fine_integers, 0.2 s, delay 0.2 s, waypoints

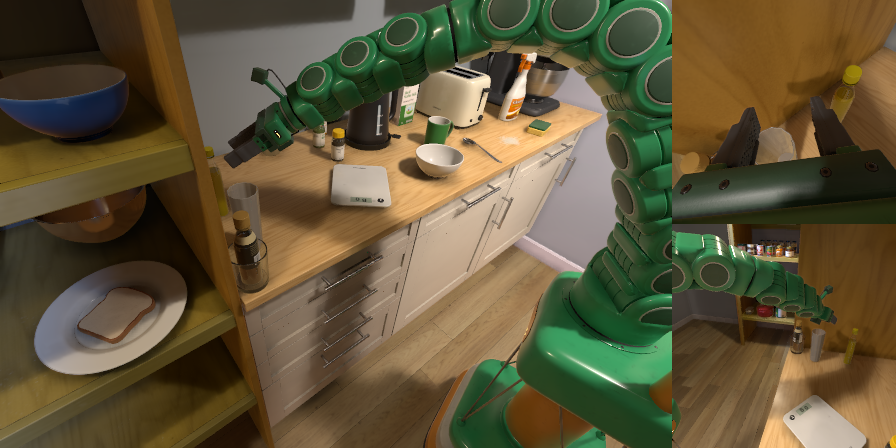R 799 365 236, 59 60 -54, 71 -70 0, 57. Camera 262 731 564, 46 -62 -64, -78 -62 3
79928,36500,23577,-22857,-9546,-12461,5669

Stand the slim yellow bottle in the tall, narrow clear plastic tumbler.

84436,34783,22839,-23973,-7838,-13224,5669
